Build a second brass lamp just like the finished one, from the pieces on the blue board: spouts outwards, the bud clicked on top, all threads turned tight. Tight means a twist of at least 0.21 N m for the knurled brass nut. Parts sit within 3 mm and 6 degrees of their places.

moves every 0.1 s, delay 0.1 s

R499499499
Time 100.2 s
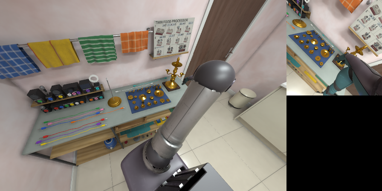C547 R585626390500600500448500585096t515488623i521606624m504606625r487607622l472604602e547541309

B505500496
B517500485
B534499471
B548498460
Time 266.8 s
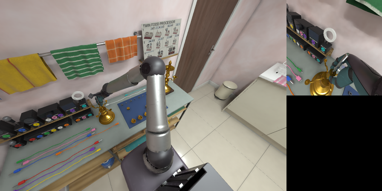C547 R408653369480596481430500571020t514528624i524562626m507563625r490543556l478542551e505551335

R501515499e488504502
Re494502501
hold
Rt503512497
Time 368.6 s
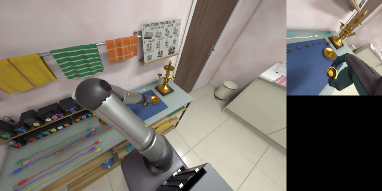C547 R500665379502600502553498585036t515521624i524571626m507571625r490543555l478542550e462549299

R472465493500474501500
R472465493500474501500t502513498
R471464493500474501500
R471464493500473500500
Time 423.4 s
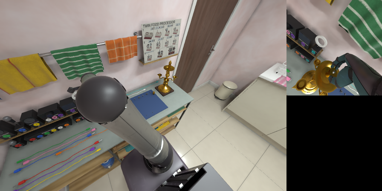C547 R408627368500600499447500585023t515528624i524565625m506566625r490540561l479539555e474538283

R502498500501571499500t501516495i498492498m500492497r500501497l500500498
R503498500502574499500t501518495m500491497l500501498
R503498499502576499500t501519494i498491498r500501498
R503498499502576499500m499491497r500501498l500501499
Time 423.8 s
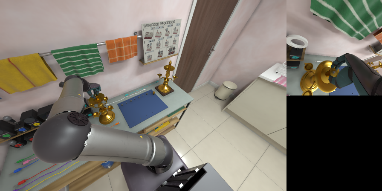C547 R408626369500600498512502599023t515528624i524565625m507566625r490541558l479540553e454553269

R504499499501577499500l500501499
R504499498500577499500
R504499498500563499500r499502499l500501499
R504499498499541499500
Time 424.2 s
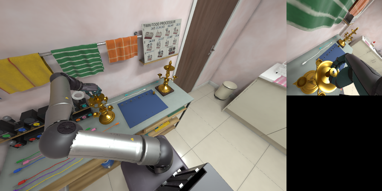C547 R408626369499600500580501560022t515528624i524565625m506566625r490541556l478541551e440571277

hold
hold
hold
hold
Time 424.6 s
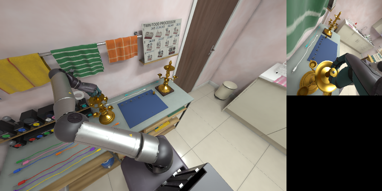C547 R408626368500600501596500529022t516528624i524565625m506565625r490543556l478542551e437577286

Rt500518494m500493497
R504499498499499500500t500509498i499496499m500496499
R504499498499494500500t500499500i500501500m500501500
R503499499499475500500t500498500i500503500m500503500e502490473
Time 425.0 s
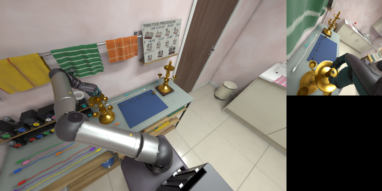C547 R409626368500600500596500529023t516527625i524565626m506565625r490543556l478542551e437577287

R502499499499455500500t499496500i500504500m500505500
R502499499500438500500t499496500i500506500m500505500r500498502l500499502
R502499500500429500500t499497500i500504500r500499504l500499503
R502499500500426500500t499499500r500498507l501498506
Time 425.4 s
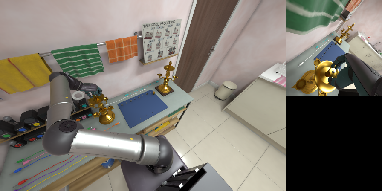C547 R408626369500600500574501567033t516522625i524571626m506570625r490542557l478541552e439572277

R502500500501424500500l501499504
R501501499501424500500r500500504l500500503
R501502498501425500500r500500502l500500502
R501501497501430500500r500500502
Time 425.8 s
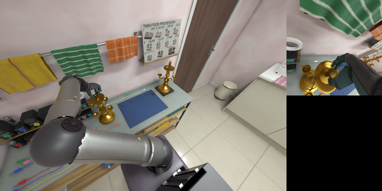C547 R408626369500600498506502600034t515522625i524572626m506571625r490541563l478540557e453554269

R501499498502435501500r500500502
R500496498502446502500r500500502l501500501
R500494498502463502500
Rr500499501
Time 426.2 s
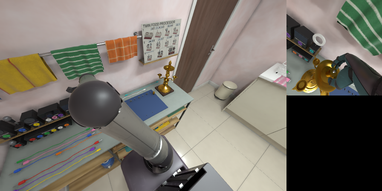C547 R408627369501600498444502583034t515522625i524572626m506571625r490541565l478540558e472539282

Rl500499501
hold
hold
hold
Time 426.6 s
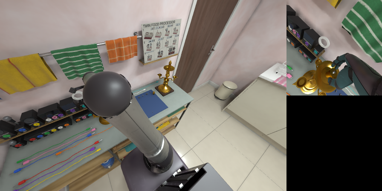C547 R408626368501600500434501575034t515522625i524572626m506571625r490540566l478539560e478536287

Rt500506500i500494500m501495500
hold
Rt500506500i500494500m500495500
Ri500494500m499500500
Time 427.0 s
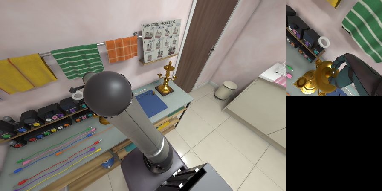C547 R408626368500600500434500575026t515526625i524567626m507568625r490540566l478539560e478536287

Rt500504499i500498499m500498499
Rt501510497i499495498m500495498r500501498l501501498
Rt501513496i499495498m500494498r500500497
Ri499494498m500494498r500500497l501501497
R502499500500506500500t501513497m500493498r500500497
R502500500500521500500r500500497l501500498
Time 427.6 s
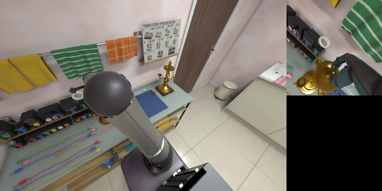C547 R408626368500600500434500575023t515528624i524565625m506567625r490540564l479540557e478536287

R502500500500537500500i499494499r500500497l500500498e459520459
R502500500500551500500r500500497l500500498
R502499500501563500500t501514496i498493498l500500498
R503498500502570499500t501515496i498492498m499492498r500501497l500501498
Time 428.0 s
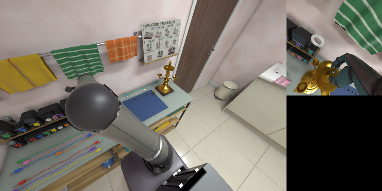C547 R408627369500600499459501591023t515528624i524565625m507567625r490540560l479540555e469540279

R503498500502574499500t501517495m499492497l500501498
R503498499502576499500t501518495i499491498r500501498l500501498
R504499499501577499500t501518494m500492497r500501498
R504499499501577499500l500501499
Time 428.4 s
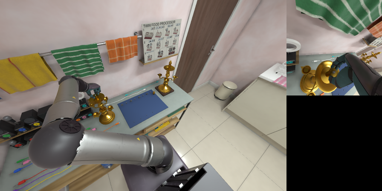C547 R408626369499600499531501595023t515528624i524565625m506566625r490541558l478541552e449558268

R504499498500576499500
R504499498500562498500i498492497r500501499
R504499498499541499500
R504499498499521499500
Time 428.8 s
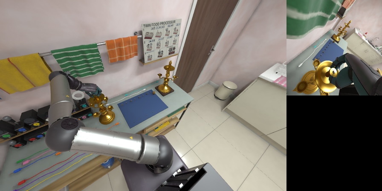C547 R408626369500600501592500540022t515528624i524564625m506566625r490542556l478542551e437576284

Re497509511
hold
hold
hold
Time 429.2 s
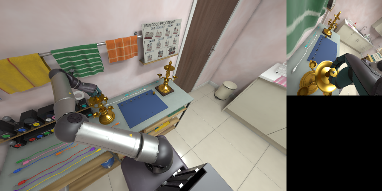C547 R408626368500600501596500529022t516528624i524565625m506566625r490542556l478542551e437578286

R504499498499500500500t500518495m500493498r499501500
R504499498499499500500t500509498i499496499m500497499
R504499498499494500500t500499500i500501500m500501500r500499500
R503499499499476500500t500498500i500503500m500502500r501499500
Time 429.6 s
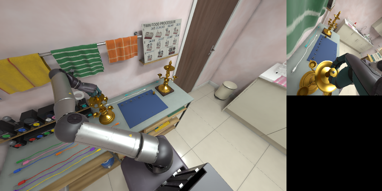C547 R409626368500600501596500529023t516527624i524565625m506566625r490543556l478542551e436578286

R503499499499455500500t500496500i500505500m500505500
R502499499500438500500
R502499499500429500500
R502499500500425500500t499499500i500502500r499500503l501498502
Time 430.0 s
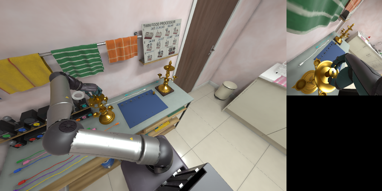C547 R408626369500600500574501567032t516523624i524570625m506570625r491542556l478542551e439572277

R501500500500424499500r499499504l500499503
R501501499501424500500i499501500r500498507l500498505
R501502498501425500500l500499503
R501501497501430501500r500500504l501498503
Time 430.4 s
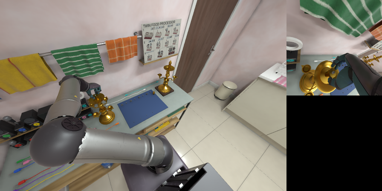C547 R408626369500600498506502600034t515522624i524571625m506571625r490540562l478540555e453554269

R501499498502435501500r500500502l501499503
R500496498502446502500r500500502
R500494498503463502500r500500502
Rl500500501
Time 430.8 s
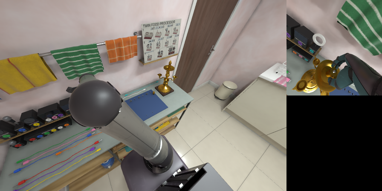C547 R408627369501600499440501580034t515522624i524571625m506571625r490540565l479539559e476537285

hold
hold
hold
hold
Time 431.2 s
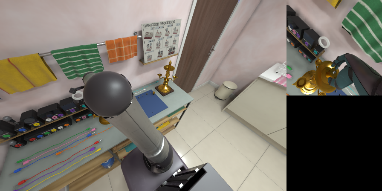C547 R408626368500600501434500575034t515522624i524571625m506571625r490540566l479539559e479536287

Rt500505500i500496500m500495500
hold
Rt500505500i500496500
Rt500505500i500496500m500501500
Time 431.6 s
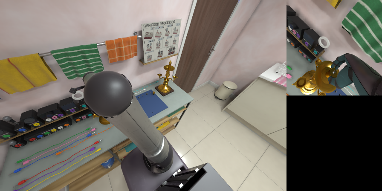C547 R408626368500600501434500575027t515526625i524568625m506568625r490540566l479539559e479536287

Rt499500500i500496500m500501500
Rt500501500i500501500m500499500
Rt500507498i500498499m500496499r500500499
Rt501515496i499494498m500492498r500500497l500501498
Rt501518495i499492498m500492497l501500497
Rt501513497i499494499m500494498r500500497l501501497
R502499500499506500500r500500497l501501497
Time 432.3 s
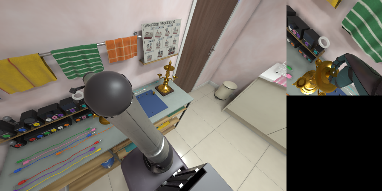C547 R408626368500600500434500575023t516528624i524566625m507567625r490540564l479539557e479536287

R502500500499521500500r500500497e475510476
R502500500499537500500r500500497l500500498
R502500500500552499500r500500497l500500498
R502499500501563499500t501514496i499494498m499493498l500500498
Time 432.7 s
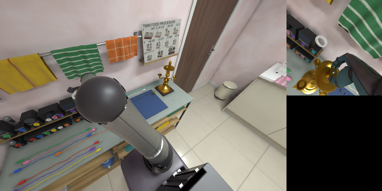C547 R408627368500600499447501585023t516528624i524566625m507567625r490540560l479540554e474538283

R503499500502570499500t501516495i499493498m499492497r500501498l500501498
R503498500502574499500t501518494i499492498m499491497
R503498500502576499500r499501498l500501499
R503498499501577499500m500492497r499501499l500501499
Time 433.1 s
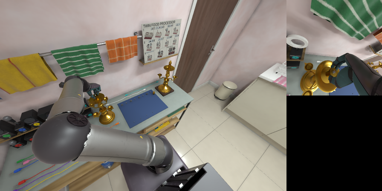C547 R408626369500600499512502599022t516528624i524565625m506566625r491541558l479541552e454553269

R504499499501577499500
R504499498501576499500
R504499498500562499500r500501499
R504499498499541499500
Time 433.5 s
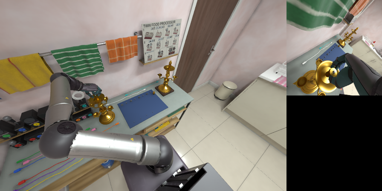C547 R408626369499600500580501561022t516528624i524565625m506566625r490542557l478542551e439572277

R504499498499521499500e494517525
hold
hold
hold
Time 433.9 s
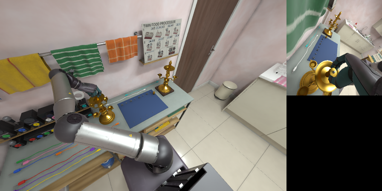C547 R408626368500600501595500530022t516528624i524565625m506566625r490542556l478542551e437578286

Rm500493498r500501500
R504499499499499500500t500509498i499496499m500497499
R504499499499494500500t500499500i500501500m500501500r500499500
R504499499499476500500t500498500i500503500m500502500r500499500
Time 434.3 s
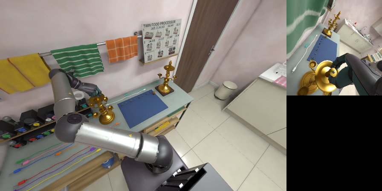C547 R408626368500600500596500529023t516527624i524565625m506566625r490543556l478542551e436579286

R503499499499455500500t500496500i500505500m500505500
R502499499500438500500
R502499499500429500500m500502500
R502500500501426500500t499499500i500502500m500501500r500498502l500499501
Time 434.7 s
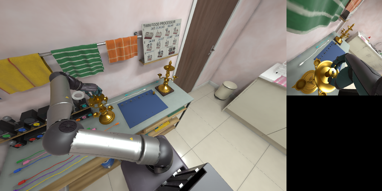C547 R408626369500600499574501567032t517523625i524570625m506571625r490542556l478542551e439572277

R502501499501425500500r500499506l501498505
R501501499501424500500t499499500i499501500r500499506l500499504
R501501498501425500500l500499503
R500500498501430500500t499500500r500500502l500500502
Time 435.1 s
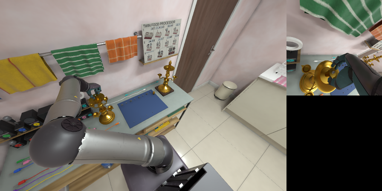C547 R408627369500600498496502600034t516522625i524571625m506571625r490540562l478540555e458549271

R501499498502435501500t499500500r500500502
R500496498502446502500r500500502l500500502
R500495498502463502500r500500502
Rr500500502l500500502
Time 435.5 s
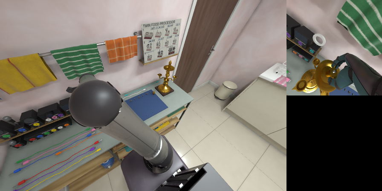C547 R408627369501600499443502582034t515522625i524571625m506571625r490540564l478540557e473539283

hold
R501498499
hold
Rl501499501
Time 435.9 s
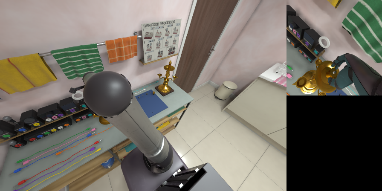C547 R408626368501600500434500575034t515522625i524571625m506571625r490540566l478540559e478536288

Rt500505500i500495500m500495500
hold
Rt500505500i500495500
Rt500502500i500495500m500500501
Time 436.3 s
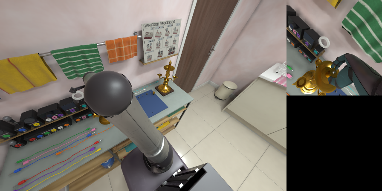C547 R408626368500600500434500575027t515526625i524567625m506567625r490540566l479539560e479536288

Rt500500499i500495500m500501500
Rt500506499i500498500m500497499
Rt501512497i499496499m500494498r500500497l500500498
Rt501510498i499497499m500495499l501500497
R502499500500506500500t501511497i499496498m500496498r500500497
R502500500500521500500t501512497i499495498m500495498r500500497l501501497e475510474
